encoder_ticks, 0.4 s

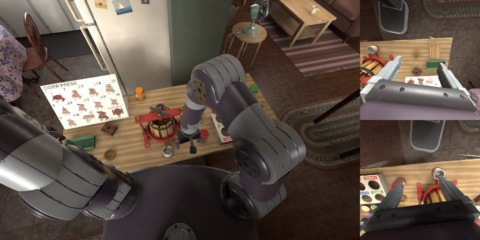R joints -31 20 44 107 3 9 9, 305 -38 233, -1 0 -100, -33 95 0, 94. L joints 58 -3 33 114 -2 37 -56, 210 435 386, -3 0 -100, 0 100 0, 94. Torso joints 908. Base. Camera 8 1 967, 50 0 -87, -1 -100 0
1694,2279,2544,3270,2078,2152,2156,94,2705,2016,2427,3341,2022,2465,1410,94,908,0,0,2048

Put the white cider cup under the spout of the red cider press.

done
